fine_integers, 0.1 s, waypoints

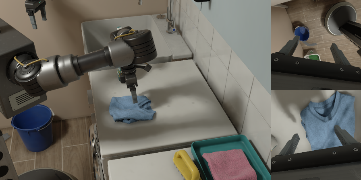R 485 -292 66, 8 -8 -99, -54 -84 2, 99. L 360 259 272, 0 0 -100, -84 -55 0, 88. Base. Camera -286 -1206 995, 52 60 -61, 75 -67 -3
48453,-29225,6599,29643,-8663,1519,9922,35975,25851,27174,27631,-14901,-20,8821,0,0,0

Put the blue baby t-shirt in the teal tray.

46878,-31015,7793,29652,-8693,1663,9622,35898,25903,27158,27633,-14900,-20,8821,3,0,-3
